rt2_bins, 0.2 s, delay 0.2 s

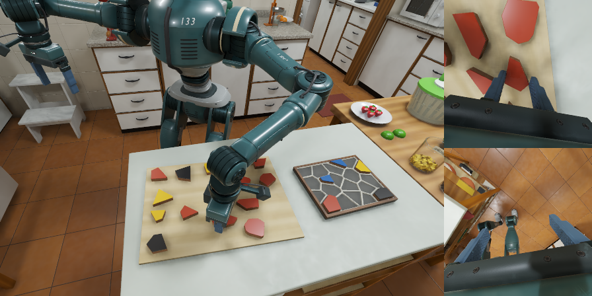R 385 -263 1082, 0 0 -100, 0 -100 0, 110. L 521 350 915, 0 0 -100, 100 5 0, 44. Base. Camera 792 432 1441, -68 -24 -69, -37 93 5

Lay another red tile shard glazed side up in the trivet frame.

0 128 128 128 128 128 128 0 112 147 141 128 128 116 159 128 128 128
